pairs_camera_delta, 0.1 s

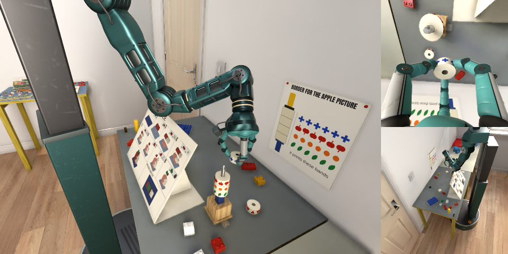R 153 93 610, 1 87 49, 1 -49 87, 41, tips 0 -28 152, 25 15 152, -25 14 152. Base. Camera 1304, 2 -88 -47

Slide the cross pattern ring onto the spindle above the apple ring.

position x=-16 y=-19 z=-30 rotation rx=+1.9 ry=-13.0 rz=-6.4 grip=-15 thumb thumb_x=+0 thumb_y=+15 thumb_z=-6 index index_x=-20 index_y=-11 index_z=-9 middle middle_x=+20 middle_y=-11 middle_z=-9 | base forward=+0 left=+0 turn_left=+0.0
